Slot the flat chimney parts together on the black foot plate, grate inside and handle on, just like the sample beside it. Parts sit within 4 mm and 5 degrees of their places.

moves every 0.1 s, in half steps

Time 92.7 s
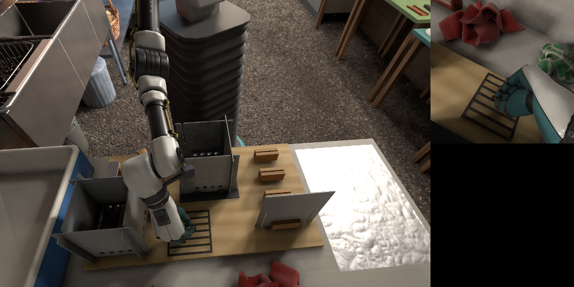C551 R479666304532592524516520403000t515538625i521554626m504552626r487553622l473553609e451601395

Rt500506498i500498499m500500499
Rt501507497i500497498
Rt501508498i500496499m500498500l500499500
Rt500507498
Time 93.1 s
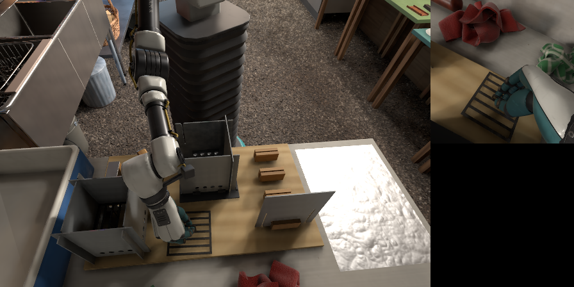C551 R479666304532592524516520403000t516540624i521554625m504552625r488553622l472551609e451601395

Rt500506498i499495498
Rl500499500
hold
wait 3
R499492504
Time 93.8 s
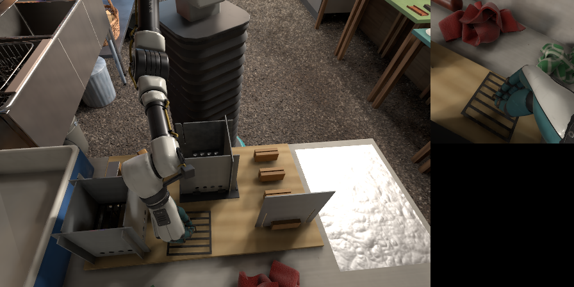C551 R479666304532592524516520403000t516540624i520554625m504551625r488553622l472550610e451601395

hold
hold
R501496504i500496499
Rt500504499
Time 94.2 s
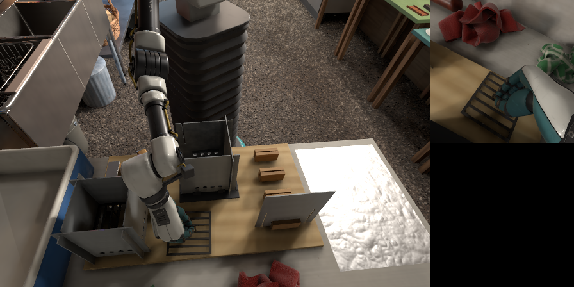C551 R479666304532592524516520403000t516541624i521554625m504551625r488553622l472549610e451601395

R501490504
R501476504
R499464504
R500454502
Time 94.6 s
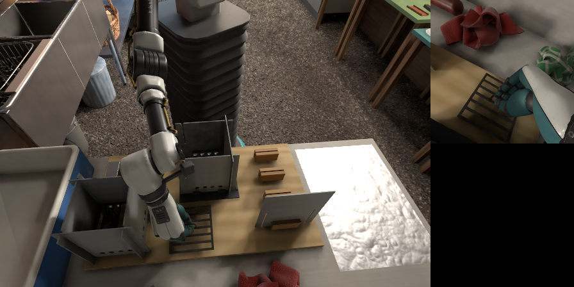C551 R479662304532592524516520403000t515540624i521553625m504551625r488552622l472549610e450602396

R499452504
R499454504t500506498
R501466504t500507498i500495499
R501480504t500508497i500495498
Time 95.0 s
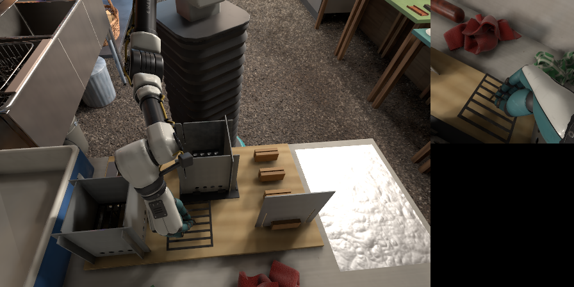C551 R479655304532592524516519403000t515540624i521554626m504551625r488552622l472549610e447603396

Ri500494498
Rm500498500l500499500
Rt500507498m500498499
hold
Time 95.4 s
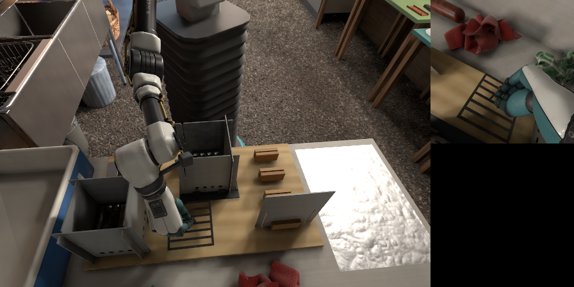C551 R479654304532592524516520403000t515541624i521553626m504550625r488552622l472549610e447603396

R502480500
R502460498
R503436497
R504420499
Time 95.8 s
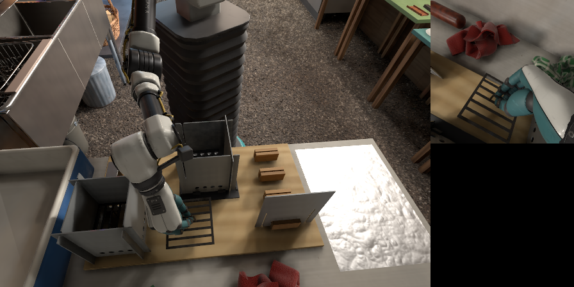C551 R479646303532592524516520403000t515541624i521553626m504550624r488552622l472549610e446602396

R505404503
R508392512
R509394533
R510402558
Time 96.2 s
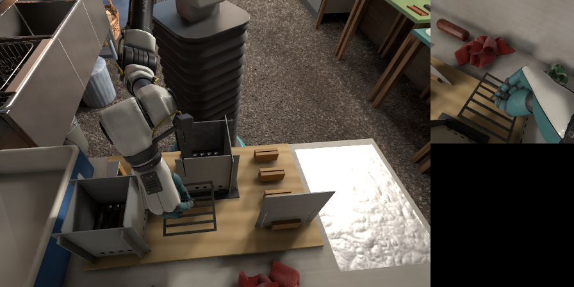C551 R481626307532592523516519403000t515541624i521553626m504550624r488552622l472549610e443600394

R511414578
R511418587
R512426591
R514430593
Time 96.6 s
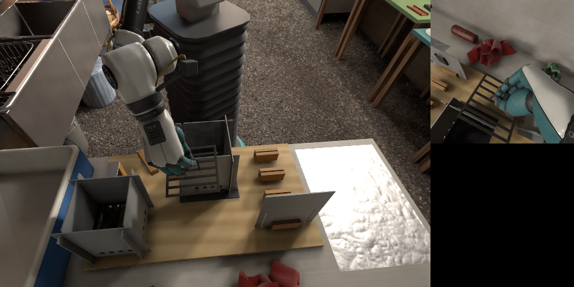C551 R483610324532592523516519403000t515541624i521553626m504550624r488552622l472549610e433602399

R517446598502498500500
R521468605
R524498602
R523520589
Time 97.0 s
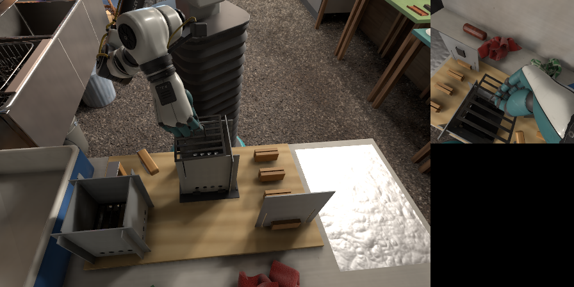C551 R487606344531592523516519403000t515541624i521553626m504550624r488552622l472549610e424604404

R521528572
R516524555
R510516535
R507506516
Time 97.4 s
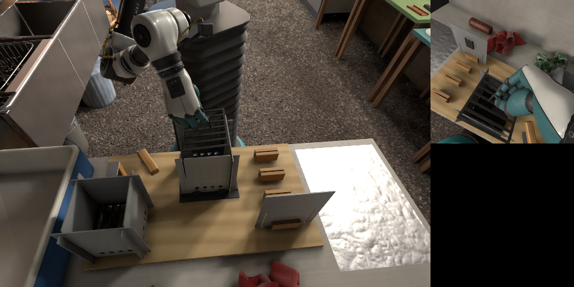C551 R489611353531592523516519403000t515541624i521553626m504550624r488552622l472549610e423610411

hold
hold
hold
hold
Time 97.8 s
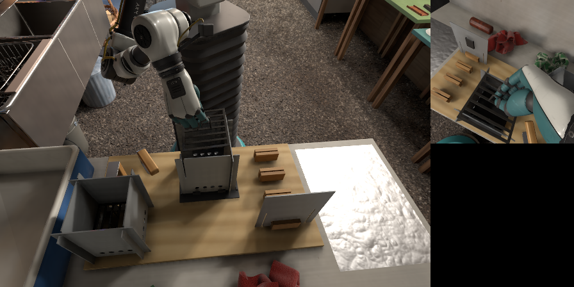C551 R489611354531592524516520403000t515541624i521553626m504550624r488552622l472549610e423611411

hold
R504498501t501507498i499493498
hold
hold
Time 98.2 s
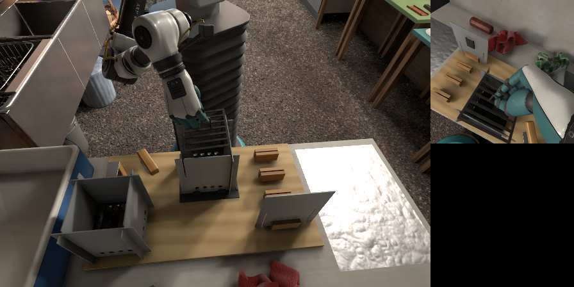C551 R490611353531592524516520403000t515540624i521553626m504550624r488552622l472549610e424611412

hold
R500502500
R497508495500502500500
R495510493500504500500
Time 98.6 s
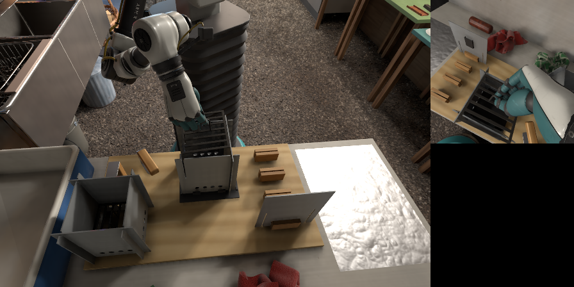C551 R489613353532592524516520403000t515540624i521553626m504550624r488552622l472549610e423611412

R497512495
R498520498
R502530500
R503528503500502500500
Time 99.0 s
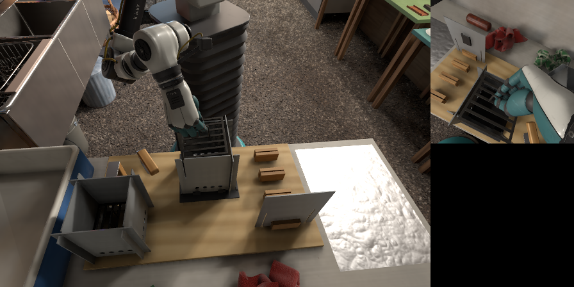C551 R489618352532592524515520403000t515540624i521553626m504550624r488552622l472549610e423612414

R506518501
R507510497
R508502492
R507498485
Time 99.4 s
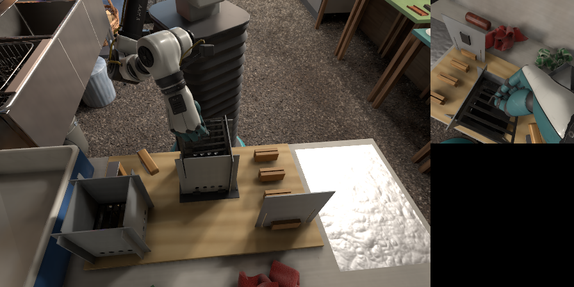C551 R489621351532592523514520403000t515541624i521553626m504550624r488552622l472549610e425614416

R506500483
R503508488
R500516498
R501522506
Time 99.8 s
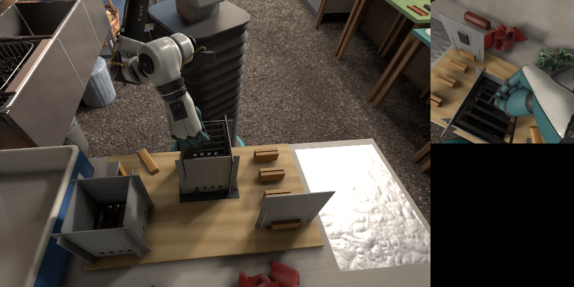C551 R490623348532592523514520403000t515541624i521553626m504550624r488552622l472549610e427615416

R502524509498500500500
R503528515
R502532519
R500530516
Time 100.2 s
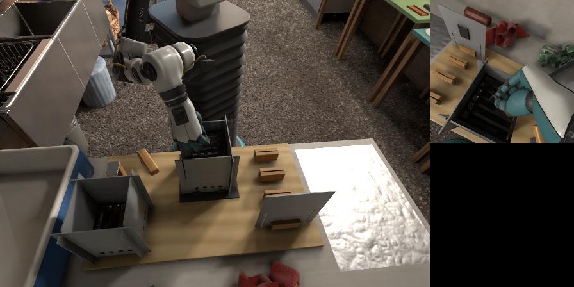C551 R490630351532592523514519403000t515540624i521553626m504550624r488552622l472549610e427618420

R501526513
R500516508
hold
R502496502
hold
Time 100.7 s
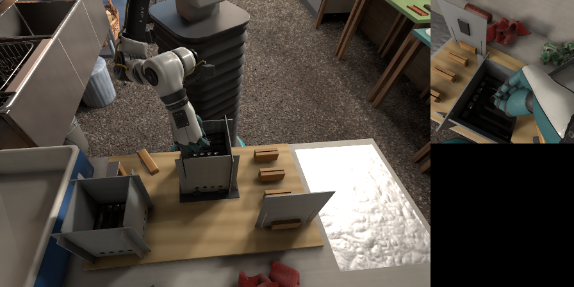C551 R490633352532592523514519403000t515540624i521552626m504550624r488552622l472549610e426619424

Rm501500500r500499500
R502506502
R502524502
R502540502
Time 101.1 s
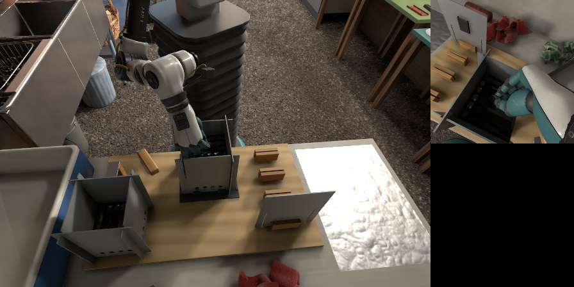C551 R490637352532592523514519403000t515540624i521553626m505550625r488552622l472549610e427620425

R503548503
R503546503
R502540502
R502532502
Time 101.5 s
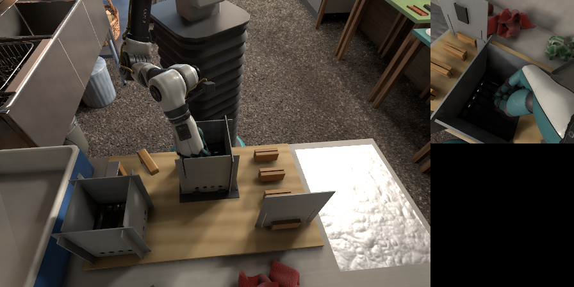C551 R490647352532592523514519403000t516541624i521553626m505550625r488552622l472549610e429623429

R503524503
R505518503
R508514502
R506508501
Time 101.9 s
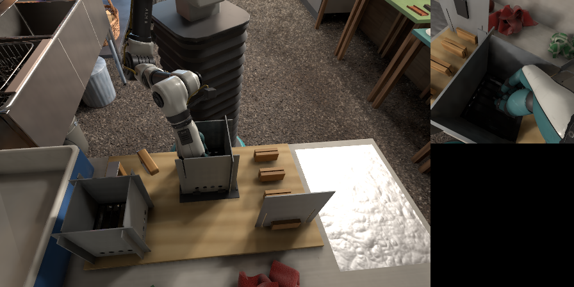C551 R491651352532592523514519403000t516540624i521552626m505550625r488552622l472549610e431624431

hold
hold
R502498502
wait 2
R500498502
hold
